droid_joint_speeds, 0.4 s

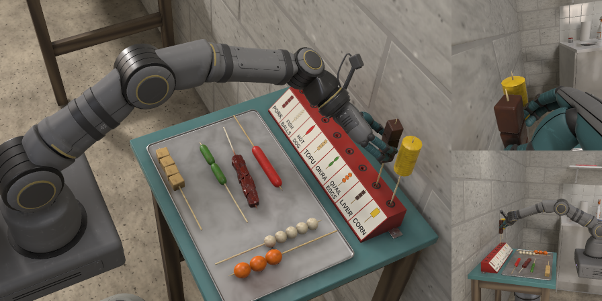R joints -4 54 -10 58 121 -53 -20, 702 -161 206, 74 -27 -62, -34 -94 0, 35, tips 12 15 105, 20 63 105, 6 63 106. Torso joints 569. Base. Camera 96 -730 1099, 27 58 -77, 91 -42 0

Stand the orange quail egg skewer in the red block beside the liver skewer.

[-0.25, -0.54, -0.26, 1.14, -0.57, 0.37, 0.56, 0.56, 0.000, 0.000, 0.000, 0.000, 0.000, 0.000, 0.000, 0.000, 0.000, 0.000, 0.000, 0.000, 0.000]
